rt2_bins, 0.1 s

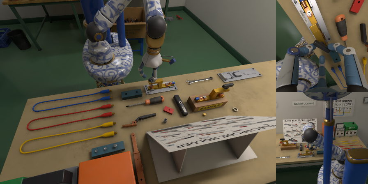R 355 239 102, 1 -1 -100, 56 -83 1, 38, tips 0 -27 147, 23 14 146, -23 14 146. Base. Camera 812 68 583, -61 14 -78, 22 98 1

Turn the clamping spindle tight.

0 127 129 128 129 128 98 189 128 128 128 128 128 128 128 128 128 128 128 128
